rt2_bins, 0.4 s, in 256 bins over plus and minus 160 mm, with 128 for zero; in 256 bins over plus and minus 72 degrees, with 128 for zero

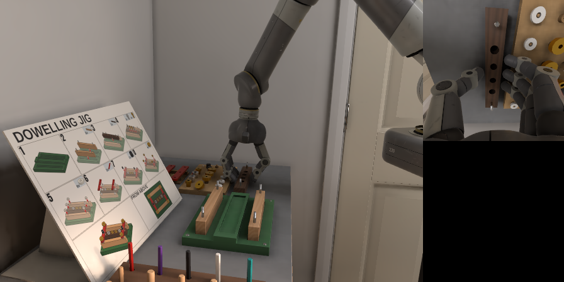R 429 -342 894, 4 -2 -100, 92 -40 4, 37, tips 0 -31 176, 30 29 178, 0 29 178, -30 28 178. Base. Camera 743 673 1243, -20 -95 -23, -98 20 2

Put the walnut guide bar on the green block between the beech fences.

0 128 128 127 128 128 128 210 128 133 128 128 124 128 128 124 128 128 125 128 128 128 128
